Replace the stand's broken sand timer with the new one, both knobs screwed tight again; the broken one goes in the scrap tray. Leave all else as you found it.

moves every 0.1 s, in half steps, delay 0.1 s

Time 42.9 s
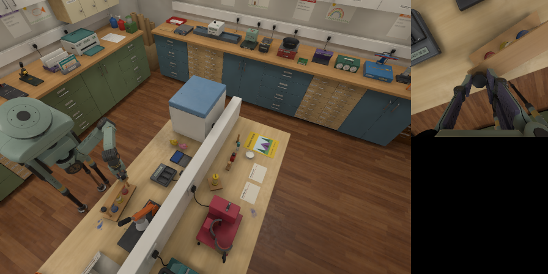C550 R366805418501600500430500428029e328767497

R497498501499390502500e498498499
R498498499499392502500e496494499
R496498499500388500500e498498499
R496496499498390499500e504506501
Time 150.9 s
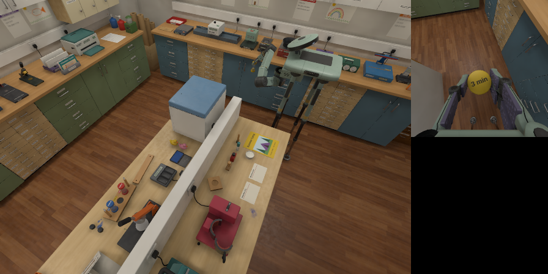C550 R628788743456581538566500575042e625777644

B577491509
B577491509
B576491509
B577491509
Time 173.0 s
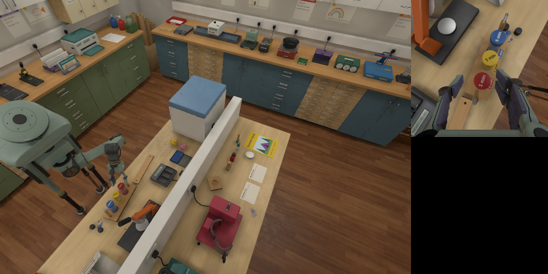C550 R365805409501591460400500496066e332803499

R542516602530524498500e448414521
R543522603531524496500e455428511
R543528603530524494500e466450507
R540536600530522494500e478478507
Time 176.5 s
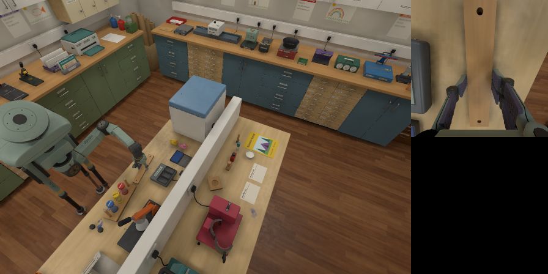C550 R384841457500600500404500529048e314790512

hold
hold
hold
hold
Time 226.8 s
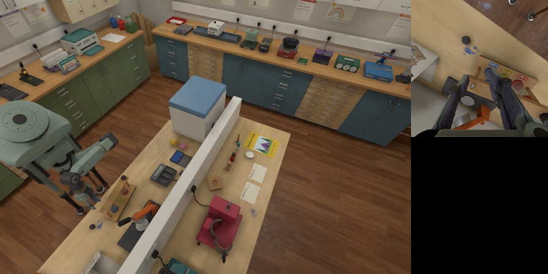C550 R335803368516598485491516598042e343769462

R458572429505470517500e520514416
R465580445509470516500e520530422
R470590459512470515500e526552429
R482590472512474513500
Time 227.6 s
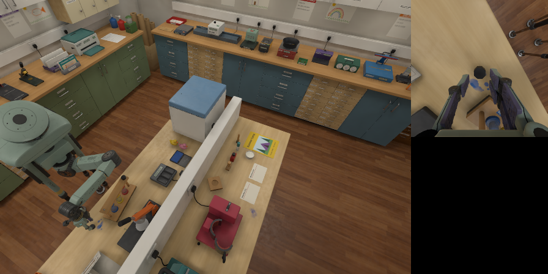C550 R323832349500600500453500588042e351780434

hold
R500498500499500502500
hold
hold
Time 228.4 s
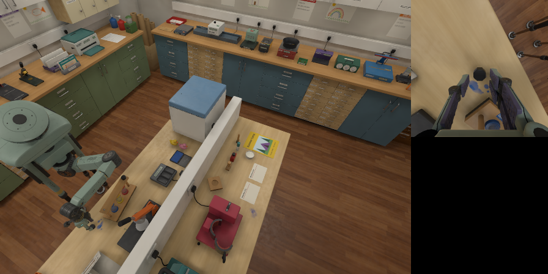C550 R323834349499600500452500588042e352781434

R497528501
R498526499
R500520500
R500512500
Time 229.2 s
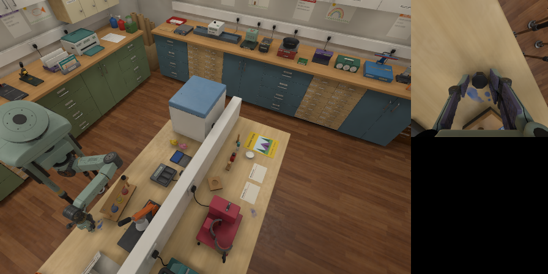C550 R323841349499600500452499587042e353785434

hold
R500500500
hold
hold
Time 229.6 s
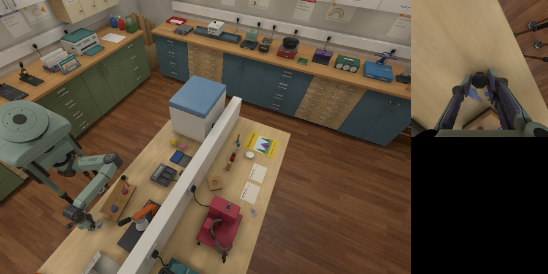C550 R323841349499600500451499587029e352784434

hold
R500500500500500500493
hold
hold
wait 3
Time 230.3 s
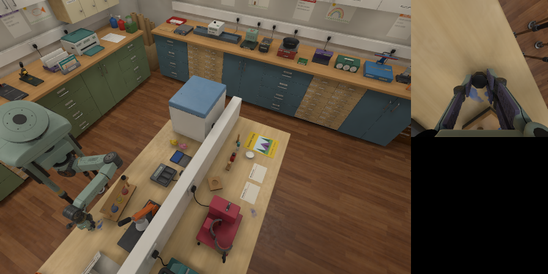C550 R323841349499600500451500587029e352784434

hold
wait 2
R500490500
R502476501500496500500
R502450501500488500504
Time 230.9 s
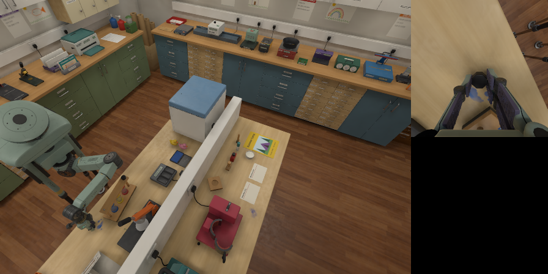C550 R323841349499600500451500587029e352784434

R503428503500478500500
R509408505501468498500
R516398510501462498500
R525398513500460500500
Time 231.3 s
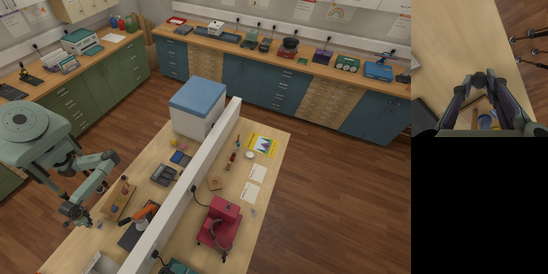C550 R324827349500600500438500579029e350776435

R536404519500462500500
R551416529502462501500
R563428538502460501500
R572452543500460500500
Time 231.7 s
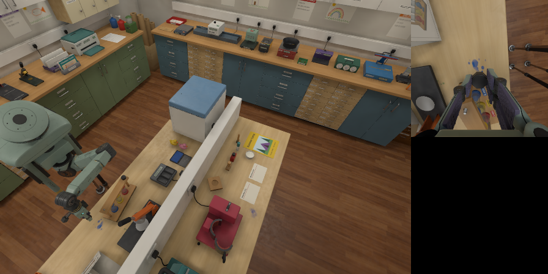C550 R331806354500600500419500558029e345766440

R577474545500462500500
R565502537500470500500
R546520525501478498500
R523522513501488498500
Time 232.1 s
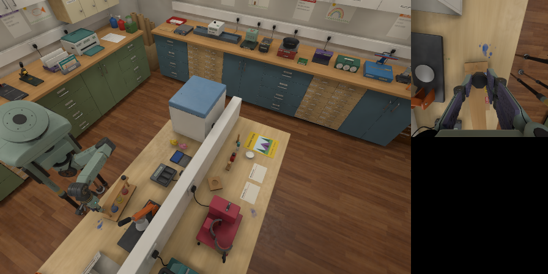C550 R346800362499600500406499535029e343764449

R509516505501488498500
R502508501500464500500e509514499
R500502500500434500500e503504499
R500500500500420500500e503504497
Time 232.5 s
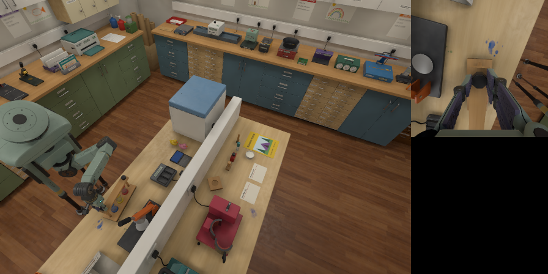C550 R349803364500600500402500519029e344766451

R500500500500416500500e498498499
R500500500500416500500e503506497
R500500500500420500500e501502498
R500500500500448500500
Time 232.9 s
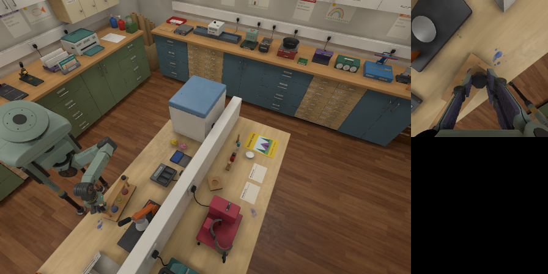C550 R349803364500600500408500461029e344767451

hold
hold
R500500500
hold
hold
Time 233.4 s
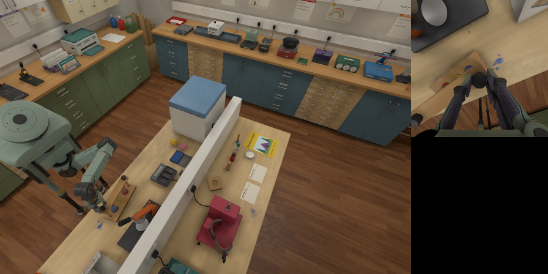C550 R349803364500600500419500441029e344766451

R501500498
R501504498
R501508498
R500510500
R500510500
R500510500
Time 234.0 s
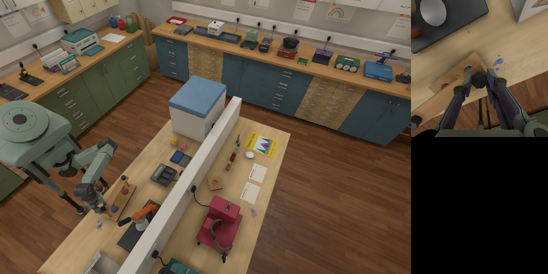C550 R349805364500600500419500441029e344767451

R498508499
R500500500
hold
hold
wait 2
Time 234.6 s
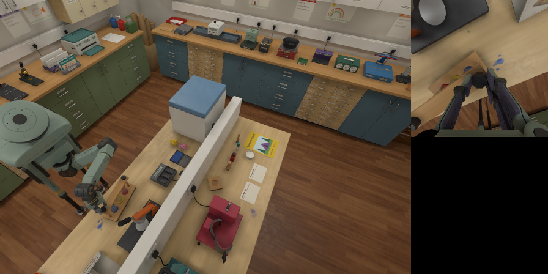C550 R349806364500600500419500441029e344767451

hold
R498500499500542500500
R498500499500584500500
R498500499500606500500
R500500500500606500500
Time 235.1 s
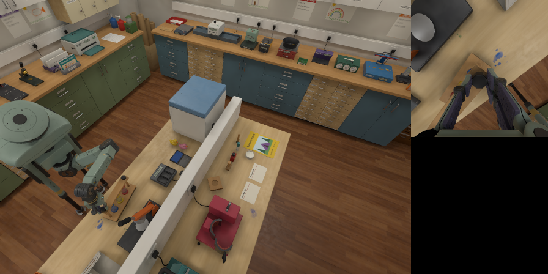C550 R349806364500600500403500476029e346770450

R500500500500604500500e511522493
R500500500500606500500e505510498
R500500500500604500500e500500500
R500500500500604500500e500502500
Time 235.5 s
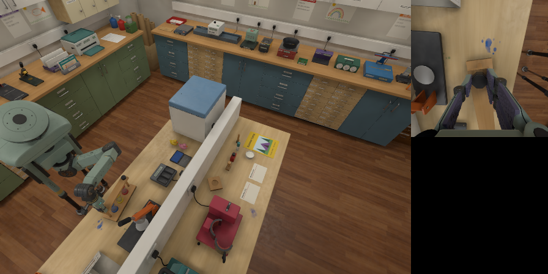C550 R349806364500600500414500551029e349776449

R500500500500604500500e499500502
R500500500500608500500e500500500
R500500500500606500500e499498502
R500500500500604500500e500500500
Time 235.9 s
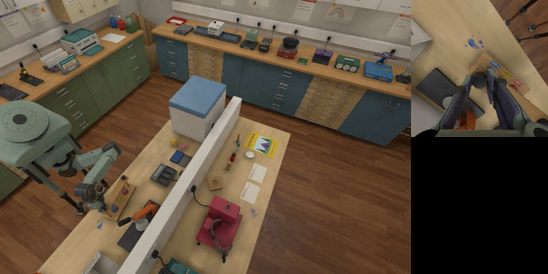C550 R349806364500600500472500596029e349776449

R500500500500606500500e499498502
R500500500500606500500e500502500
R500500500500604500500e499498502
R500500500500604500500e500502500
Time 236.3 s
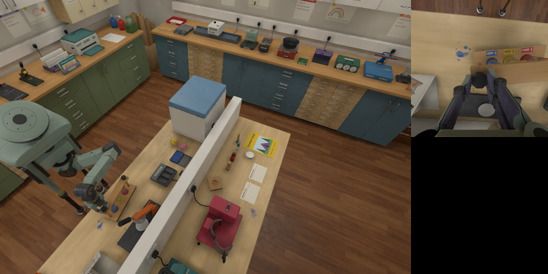C550 R349806364500600500547500588029e349776449

R500500500500606500500
R498500499500598500500
R498500499500562500500
R498500499500524500500
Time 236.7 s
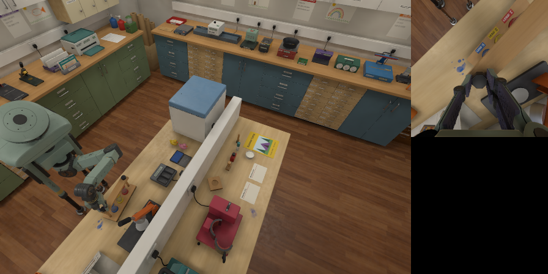C550 R349806364500600500593500536029e350779448

hold
hold
R498500499500500500510
R498500499500500500509
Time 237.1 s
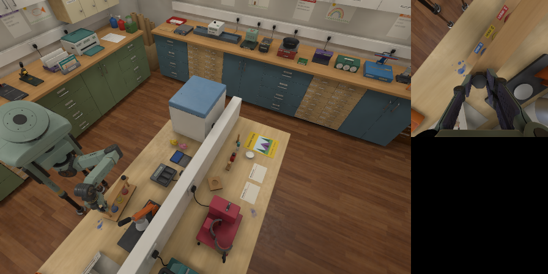C550 R349806364500600500595500531029e351780447

hold
hold
R500500500500492500500
R500500500500456500500e492480510
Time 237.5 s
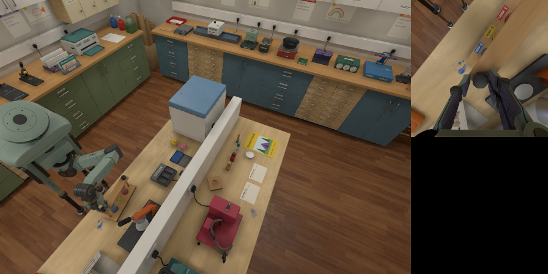C550 R349806364500600500595500532038e351780447

R500500500500416500500
R500500500500396500500
R500500500500394500500
R502500501500392500500
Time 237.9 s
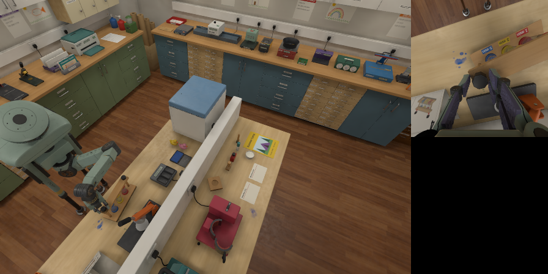C550 R349806364500600501561500579038e348775449

R500498500498392499500e476456515
R500498500498392499500e487476508
R500498500500392500500e495492502
R500502500499394502500e502502501
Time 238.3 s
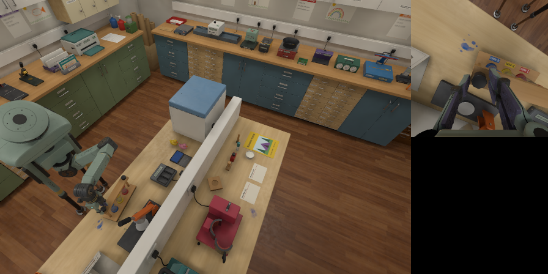C550 R349806364500600500487500599038e344767451

R500500500500392500500e503504499
R500500500500392500500e500500500
R500500500500394500500e499500502
R500500500500394500500e497496501
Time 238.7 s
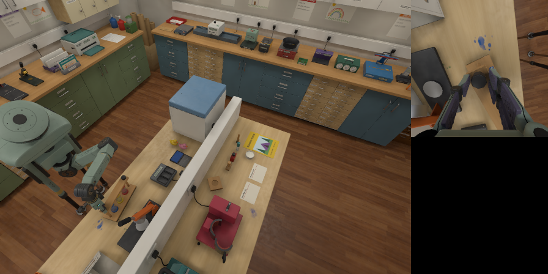C550 R349806364500600500420500560038e345768451

R500500500500392500500e503504499
R500500500500390500500e501500498
R501500498500394500500e501502498
R500500500500392500500e503504499
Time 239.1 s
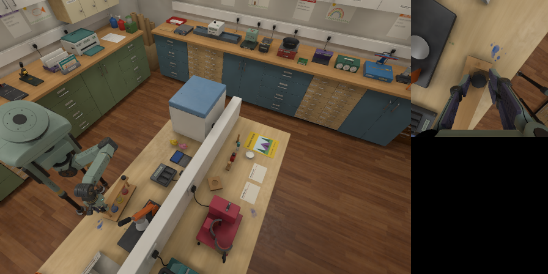C550 R349806364500600500401500487038e345768451

R500498500500392500500e500500500
R500500500500394500500e498496499
R500500500500394500500e496494499
R500500500500392500500e503504499
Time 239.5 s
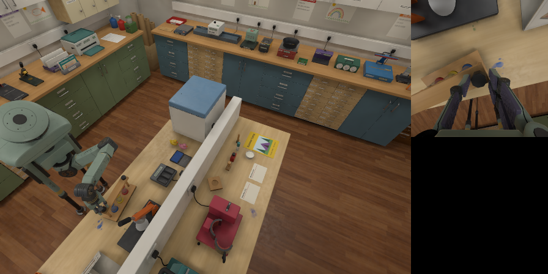C550 R349806364500600500439500421038e344767451

R500500500500392500500e501500498
R500500500500392500500e503504497
R500500500502392501500e498496499
R500500500500394500500e498496499
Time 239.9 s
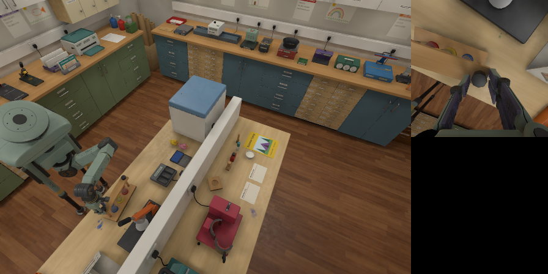C550 R349806364500600500513500401038e345768451

R500500500500392500500e500500500
R500500500500392500500e500500500
R501500498500398500500
R500498500500436500500
